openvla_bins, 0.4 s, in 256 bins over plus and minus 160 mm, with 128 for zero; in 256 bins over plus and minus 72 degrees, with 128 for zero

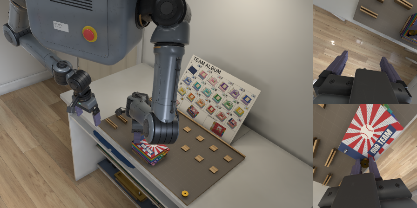R -86 154 1419, -8 79 60, -2 60 -80, 24. L -291 58 1359, 1 70 71, 83 40 -40, 94. Base. Camera 1053, 8 -79 -60

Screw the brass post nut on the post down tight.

128 128 128 128 129 128 125 128 128 128 128 128 128 255 128 128 128
